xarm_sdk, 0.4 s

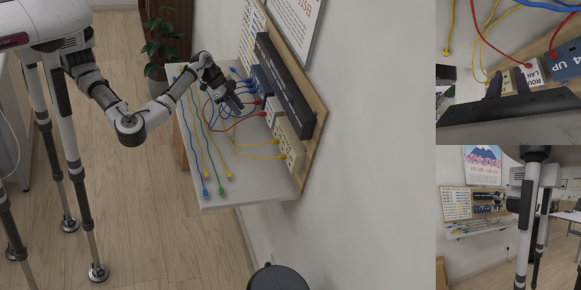R 678 -379 944, 40 -59 -71, 84 55 2, 27. Base. Camera -211 -1331 1988, 47 55 -69, 81 -58 8
arm.set_servo_cartesian([677.7, -378.8, 943.7, 178.7, 45.1, 122.3])
arm.set_gripper_position(207)
base.move(0.0, 0.0, 0.0)

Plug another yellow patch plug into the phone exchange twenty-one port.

arm.set_servo_cartesian([635.2, -419.3, 939.7, 179.3, 45.2, 105.3])
